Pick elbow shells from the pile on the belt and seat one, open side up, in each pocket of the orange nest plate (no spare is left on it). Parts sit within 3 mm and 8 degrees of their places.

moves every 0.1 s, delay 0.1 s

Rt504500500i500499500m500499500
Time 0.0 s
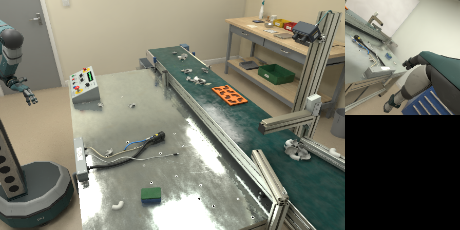C532 R293689584539588474569453444096t515488623i521606624m504606625e302593573

Rt506512501i500498500m500484500
Rt504521503i501485504m500479501
Rt501524502i502479504m499484502
Rt500522500i502479503m500480498
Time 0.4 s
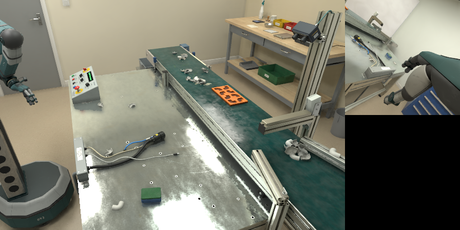C532 R293689584539588474569453444077t520502625i522598627m504590626e302593573

Ri501479501m500480496
Rt501508499i499479499m501481496
Ri499479497m501482493
Ri498480496m501483492
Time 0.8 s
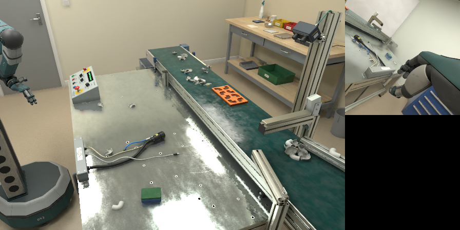C532 R293689584539588474569454444035t520519625i523570628m504568623e302593573

Ri498482494m500483491
Ri498485494m500485490
Ri499490495m500486489
Rm501487488
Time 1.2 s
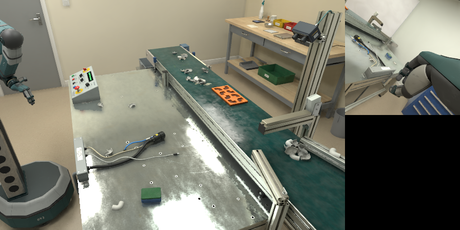C532 R293689584539588474569454444013t521520625i520548621m504547611e302593573

Rm501488487
Rm500490486 B500500502
Rm500491486 B499500506
Rm500493486 B498500512
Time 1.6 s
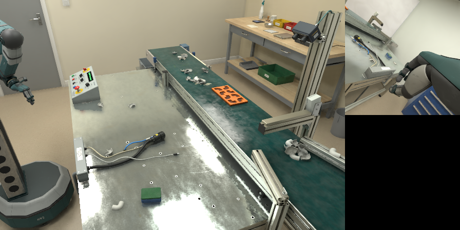C532 R294689584539588475569454444004t521520625i520545620m505533595e302593573

Rm500496489 B498500518
Rm500499492 B497500524
Rm500501494 B496500530
Rm500502495 B496500536
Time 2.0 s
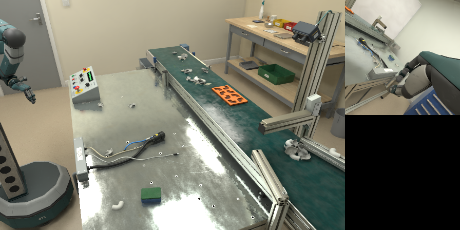C532 R294689588540588477572454448002t521520625i520545620m505528581e303593576

Rm500502495 B495500541
R500500501m500503495 B494500546
Rm500503495 B493500552
Rm500503495 B493500557
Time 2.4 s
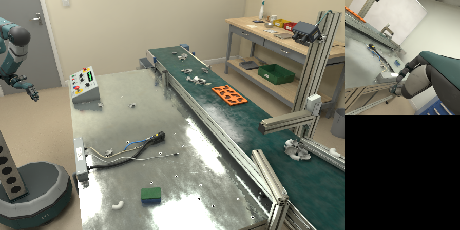C532 R295689596543588482578454457003t521520625i520545620m505531575e305593585

Rm500503495 B493500562
Rm500504496 B492499566
Rm500504496 B491499569
Rm500504496 B491499573
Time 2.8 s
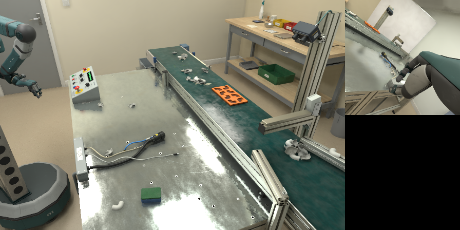C532 R295690608546588490584454472005t521520625i520545620m505535569e307594598

R500500500m500504496 B491499577
B490499580
B489499582
B489499585
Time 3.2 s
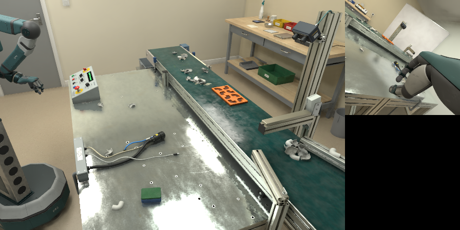C532 R292690622547588500588454492008t521520625i520545620m505540564e305594615

B489499587
B489499588
B489499589
B489499590
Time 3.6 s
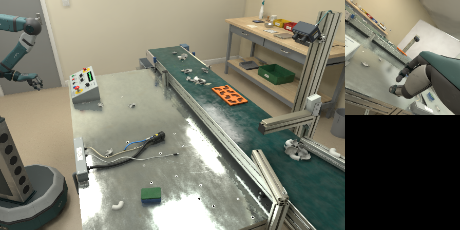C532 R284690637545588512587454514008t521520625i520545620m505540564e299594633

B489499590
B489499590
B489499590
B489499589
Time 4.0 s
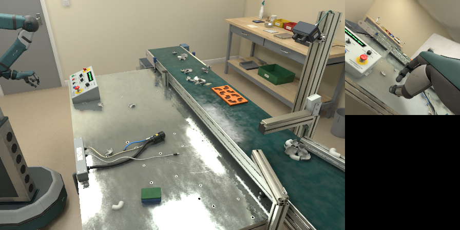C532 R273690650540588523581454536008t521520625i520545620m505540564e288594650

B489499587
B489499586
B490499583
B490499580
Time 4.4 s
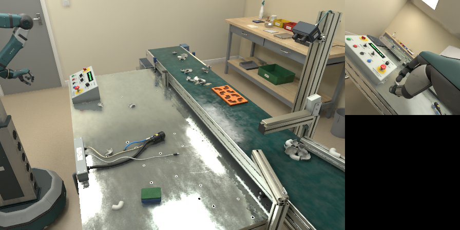C532 R259690659533588533569454555008t521520625i520545620m505540564e274594663

B490499578
B491499575
B492499570
B492499567
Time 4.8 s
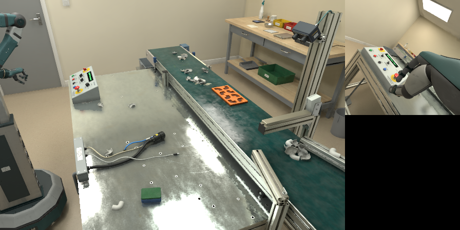C532 R246689664525588539556453569008t521520625i520545620m505540564e259594671

B492499562
B493499558
B493499553
B494499548
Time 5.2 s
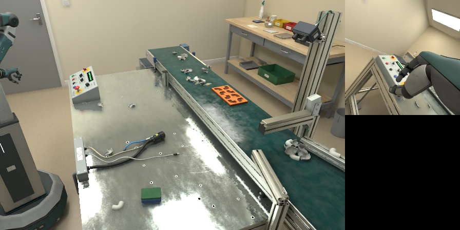C532 R234689665518588543543453578008t521520625i520545620m505540564e245594675

B495499543
B496499537
B496499532
R500500500 B497499526
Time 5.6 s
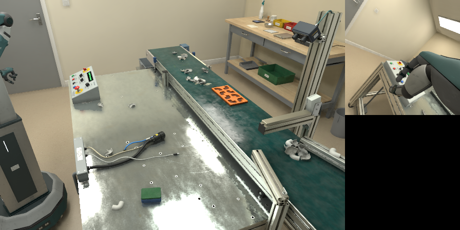C532 R226690666513588545533454582008t521520625i520545620m505540564e235594677

B498499520
B498499514
R500500500 B499499508
hold
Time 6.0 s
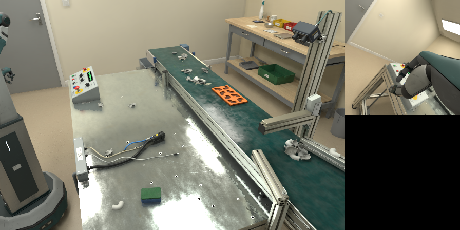C532 R223690665510588546529454584008t521520625i520545620m505540564e231594677

B503499498
B507499496
B512499494
B516499494
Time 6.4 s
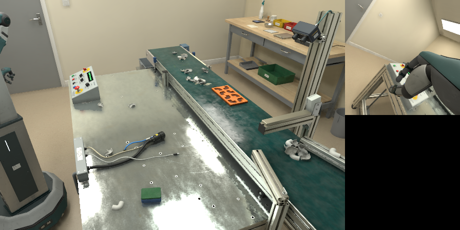C532 R223689666511588545530453583008t521520625i520545620m505540564e231594677

B519499493
B523499492
B527499489
R500500501 B531499488
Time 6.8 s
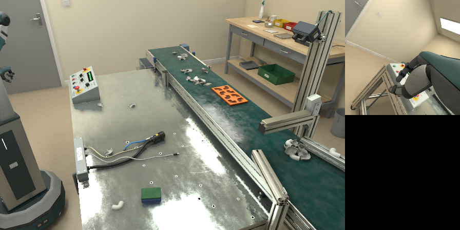C532 R219689671513588545533453582008t521520625i520545620m505540564e228594682

B534500487
B538500486
B542500483
B545500479
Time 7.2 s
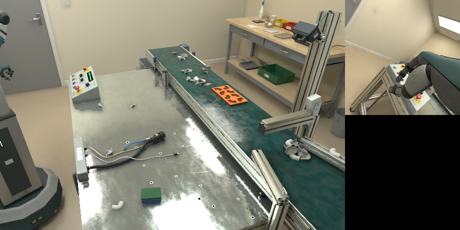C532 R213689681515588544537453580008t521520625i520545620m505540564e223593690

B548499477
B551499474
B555499473
B558499471
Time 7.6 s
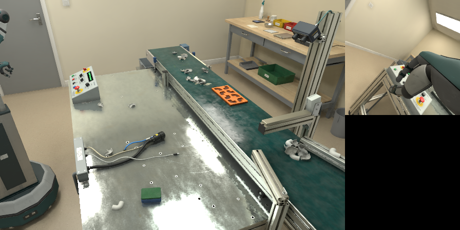C532 R205689695518588543543453577008t521520625i520545620m505540564e216593703

B561499468
B563499466
B565499464
B568498462
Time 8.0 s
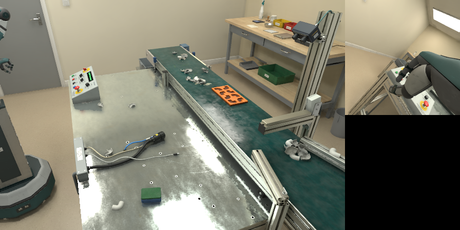C532 R197689713522588541550453573008t521520625i520545620m505540564e208593720

B570498460
B572498459
B573498459
B575497457
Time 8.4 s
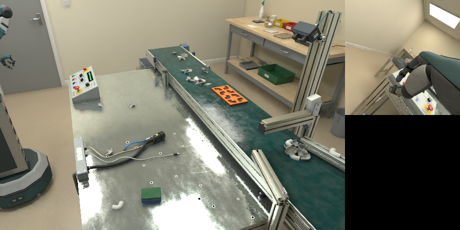C532 R190690735527588538558453567008t521520625i520545620m505540564e202593740

B576497456
B577497456
B579497456
B579497455
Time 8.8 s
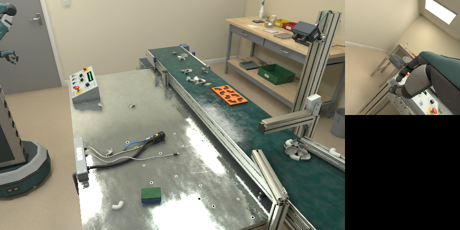C532 R185689759532588534566453559008t521520625i520545620m505540564e198593762

B579497455
B580497455
B580496455
B581496455
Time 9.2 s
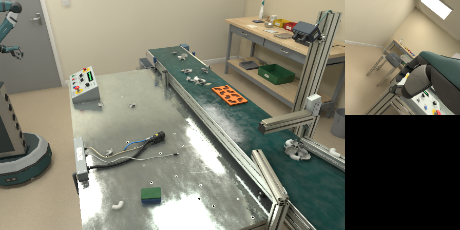C532 R184689784536588530573453550008t521520625i520545620m505540564e197593785

B579497456
R501500499 B579497458
B578496456
B578496456
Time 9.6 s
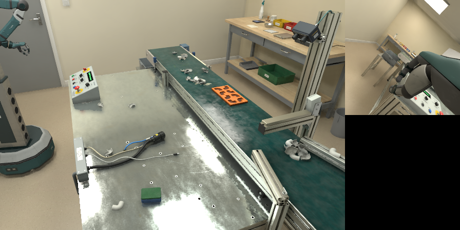C532 R186689809539588525579453539008t521520625i520545620m505540564e199593809

B576497458
B575497460
B574497459
B573497460
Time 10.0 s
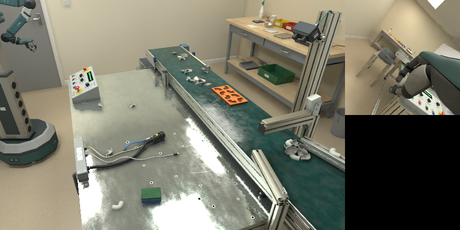C532 R191689833542588520584453529008t521520625i520545620m505540564e204593831

B571497461
B568497462
B565497464
B563497466
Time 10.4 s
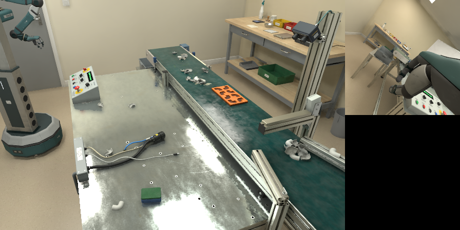C532 R198690854544588515586454519008t521520625i520545620m505540564e210593851

R500500500 B560498468
B558498471
B555498472
B552498473
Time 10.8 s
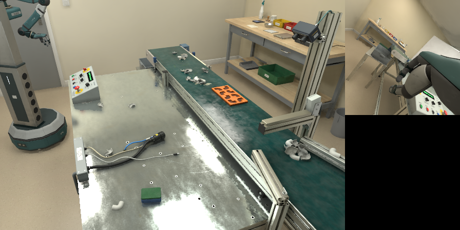C532 R206690872546588510588454511008t521520625i520545620m505540564e218593868

B549499475
B545499478
B542499479
B538499480
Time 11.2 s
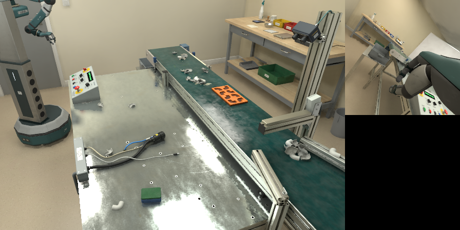C532 R213690885546588507588454504008t521520625i520545620m505540564e226593881

B535499483
B531500485
B528500488
B524500489
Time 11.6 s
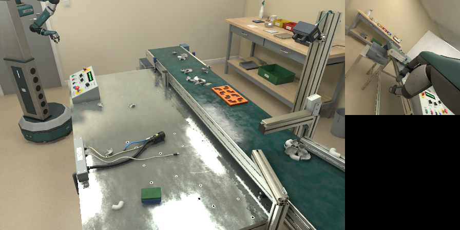C532 R219690894546588504589454499008t521520625i520545620m505540564e232593890

B519500490
B515500491
B511500493
B508500494
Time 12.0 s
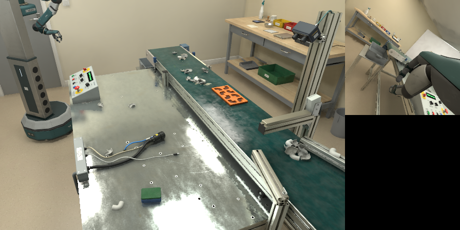C532 R222690899547588503588454497008t521520625i520545620m505540564e235593895

hold
B502500497
B504500497
B508500496
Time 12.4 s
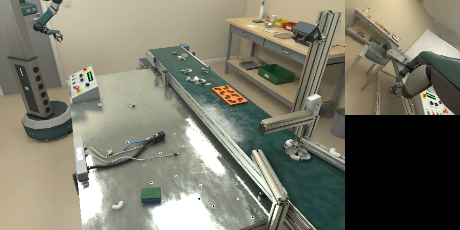C532 R223690900547588503588453496008t521520625i520545620m505540564e236593896

B512500496
B516500496
B520500495
B523500494
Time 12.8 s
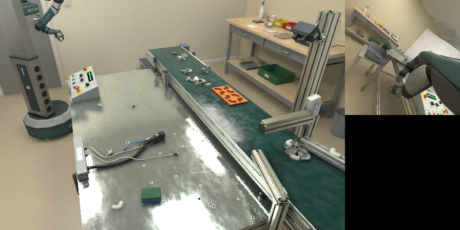C532 R226690904547588502588453495008t521520625i520545620m505540564e238593899

R500500501 B527500493
B531500492
B534500491
B537500490
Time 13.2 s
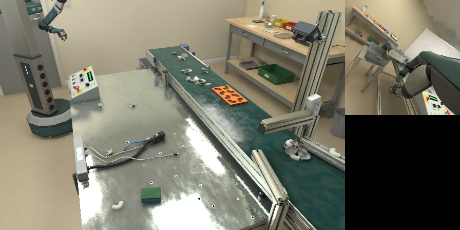C532 R231689913547588501588453493008t521520625i520545620m505540564e243593907

B541500488
B545499486
B548499485
B551499485
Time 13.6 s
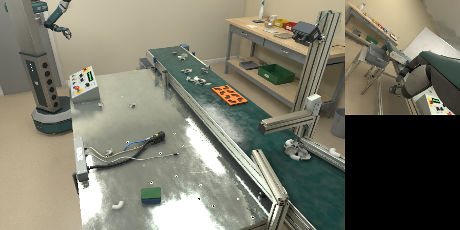C532 R239689926547588499588453490008t521520625i520545620m505540564e250593919

B553499485
B557499483
B559499483
B562499482
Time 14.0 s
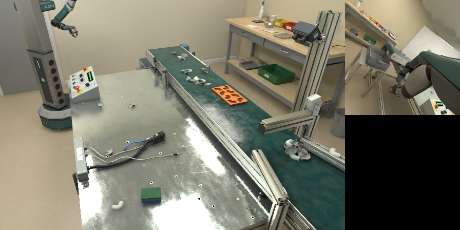C532 R250689942547588497587453486008t521520625i520545620m505540564e261593934

B564499481
B567499480
B568499480
B571499479
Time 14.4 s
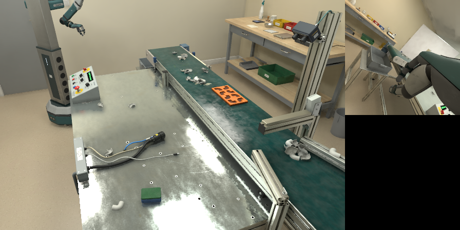C532 R264689960546588495586453481008t521520625i520545620m505540564e275593952

B572499478
B574498477
B575498476
B577498477
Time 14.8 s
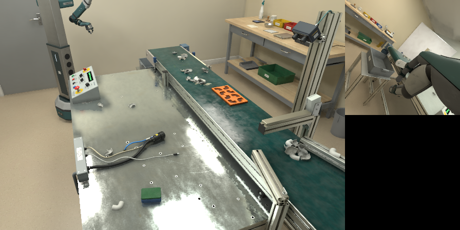C532 R282689980546588492585453475008t521520625i520545620m505540564e291593971

B577498478
B579498477
B580498477
B580498477
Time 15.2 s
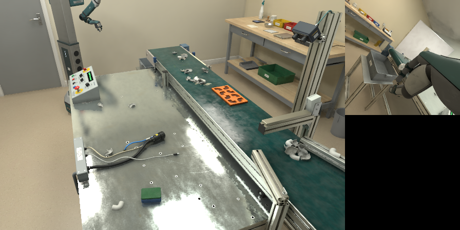C532 R302689999545588489583453469008t521520625i520545620m505540564e310593989

B580498477
B581498477
B580498477
B580498476
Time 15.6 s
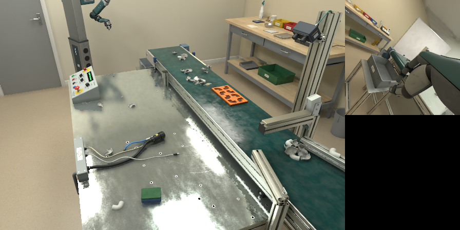C532 R324689999544588485581453464008t521520625i520545620m505540564e332593999

B579498476
B579498477
B578498477
B578498478
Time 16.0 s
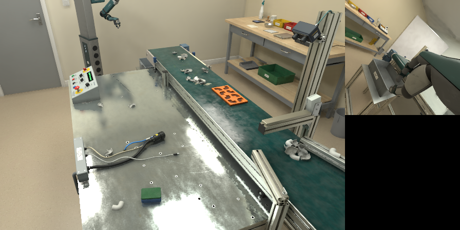C532 R347689999543588482578453458008t521520625i520545620m505540564e354593999

B576499478
B576499479
B574499478
B573498477
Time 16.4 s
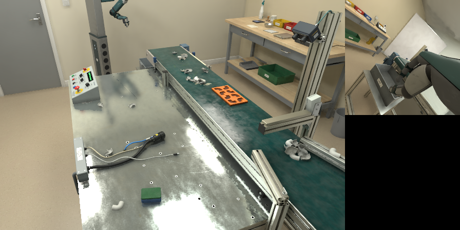C532 R370690999542588480575454453008t521520625i520545620m505540564e376593999

B570499478
B568499481
B566499481
B564499480
